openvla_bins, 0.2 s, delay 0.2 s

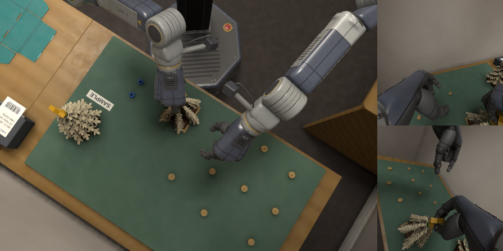R -29 -76 928, 1 12 99, 4 99 -12, 8, tips 15 34 124, 24 53 125, 6 59 125, -10 40 60, -21 40 54. L 51 37 848, -41 -2 91, 40 -90 15, 30, tips 15 -16 125, 15 -78 126, 6 -44 74, -10 -40 66, -21 -39 60. Base. Camera 1173, 0 -12 -99

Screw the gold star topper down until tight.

128 128 124 127 128 132 24 127 116 132 129 135 130 128 134 130 128 128 129 128 127 129 128 128 128 128 128 128 81 128 128 128 128 128 128 128 128 128 128 128 128 128 128 128 128 128 128
